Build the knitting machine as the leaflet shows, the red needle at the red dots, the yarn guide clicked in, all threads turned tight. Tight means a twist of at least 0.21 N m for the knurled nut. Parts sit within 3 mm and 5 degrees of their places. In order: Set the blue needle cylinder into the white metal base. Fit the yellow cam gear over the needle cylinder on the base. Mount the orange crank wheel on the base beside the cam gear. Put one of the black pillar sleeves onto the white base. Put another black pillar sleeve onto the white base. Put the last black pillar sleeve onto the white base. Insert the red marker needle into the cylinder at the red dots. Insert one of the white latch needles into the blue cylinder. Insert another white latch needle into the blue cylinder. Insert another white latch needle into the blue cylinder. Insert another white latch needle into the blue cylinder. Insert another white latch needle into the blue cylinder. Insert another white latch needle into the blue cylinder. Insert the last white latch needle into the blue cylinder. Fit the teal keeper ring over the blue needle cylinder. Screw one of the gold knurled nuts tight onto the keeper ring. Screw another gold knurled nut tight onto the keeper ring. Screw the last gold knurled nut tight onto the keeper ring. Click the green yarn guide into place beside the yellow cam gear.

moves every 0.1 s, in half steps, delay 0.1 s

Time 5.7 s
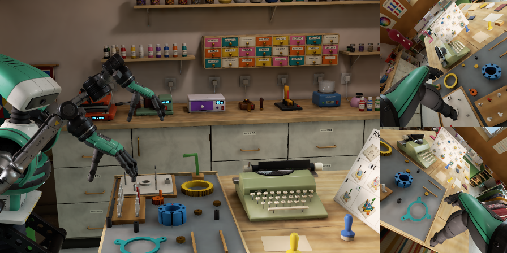C513 R442609572500600500600500507096t515488623i521606624m504606625r487607622l472604602e362615541 L457591678500600501400500494096t515512623i521394624m504394625r487393622l472396602e403573751

R506548502e528572507 L506550500e547602484
R502548500e530574507 L500548500e543602480
R496536498e530566507 L496536500e539588476
R494518500500500498500e528548503 L494520500e525556481
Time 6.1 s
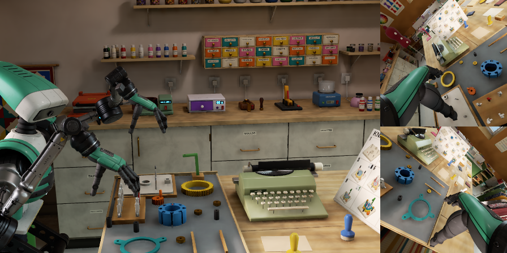C513 R443620573499600500600501507096t515488623i521606624m504606625r487607622l472604602e368631543 L458602678499600500400499494096t515512623i521394624m504394625r487393622l472396602e414595748

R494502502e518524501 L492502500502500498500
hold
R496494500
hold
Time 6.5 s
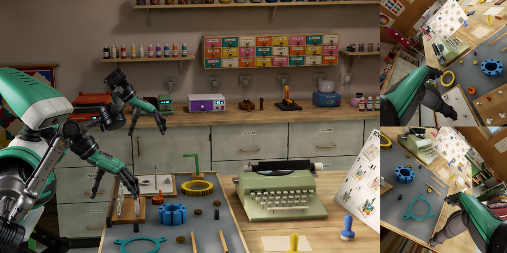C513 R443621573501600500600499506096t515488623i521606624m504606625r487607622l472604602e372637543 L457603678500600501400500494096t515512623i521394624m504394625r487393622l472396602e417602746

hold
hold
R504502502
R506502504502498500500
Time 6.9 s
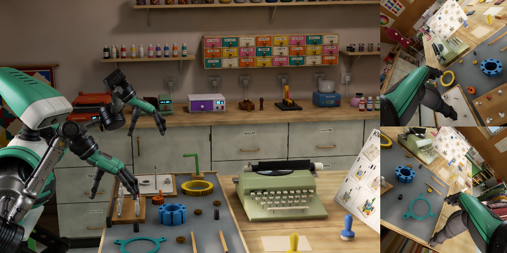C513 R443621573500600500600500507096t515488623i521606624m504606625r487607622l472604602e372637543 L457603678500600501400500494096t515512623i521394624m504394625r487393622l472396602e417602746

R510504508504496500500e510506504
R517506515506494500500e518510507
R525508521508492500500e522510507
R529512527508490500500e524510507
